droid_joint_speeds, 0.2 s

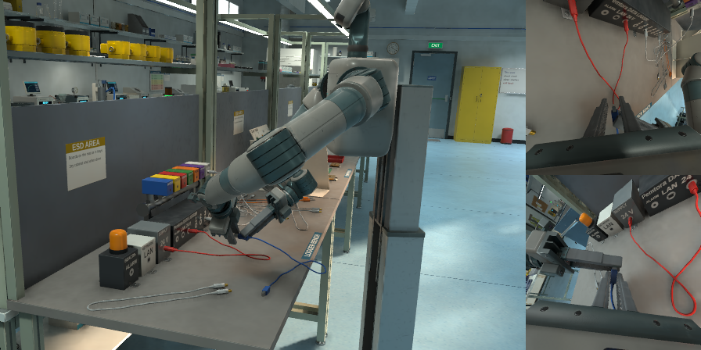R joints 39 11 -105 124 -20 -94 140, 390 126 917, 72 39 -58, -21 -67 -71, 14. L joints 65 52 -103 110 -72 39 -161, 428 118 909, -20 -68 -71, -21 -68 71, 27. Torso joints 857. Base. Camera 392 1532 1405, -3 -98 -21, -100 3 4

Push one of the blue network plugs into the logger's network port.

[0.00, 0.00, 0.00, 0.00, 0.00, 0.00, 0.00, 1.00, 0.02, 0.04, 0.03, 0.01, 0.05, 0.05, -0.04, 0.79, 0.000, 0.000, 0.000, 0.00]
